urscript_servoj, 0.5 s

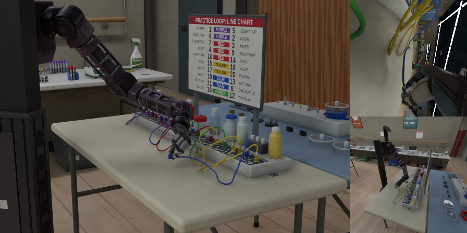R joints 31 23 112 66 -103 -60 31, -16 -570 47, -64 39 -66, -59 -80 10, 2, tips 13 28 104, 14 48 106, 5 37 55, -8 34 49, -18 34 44. Torso joints 706. Base. Camera -1453 -1005 526, 93 28 -22, 28 -96 0
servoj([0.5428, 0.4081, 1.9576, 1.1546, -1.7946, -1.0513, 0.5365])
rq_move(250)
set_thumb([0.013, 0.028, 0.104])
set_index([0.014, 0.048, 0.106])
set_middle([0.005, 0.037, 0.055])
set_ring([-0.008, 0.034, 0.049])
set_little([-0.018, 0.034, 0.044])
set_torso([0.706])
set_base([0.000, 0.000, 0.0000])

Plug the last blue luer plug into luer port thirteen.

servoj([0.9234, 0.3539, 1.9405, 1.8344, -1.3475, -0.8727, -0.0583])
rq_move(254)
set_thumb([0.015, 0.047, 0.097])
set_index([0.016, 0.028, 0.098])
set_middle([0.005, 0.038, 0.053])
set_ring([-0.008, 0.035, 0.048])
set_little([-0.018, 0.035, 0.043])
set_base([0.000, 0.000, -0.0001])
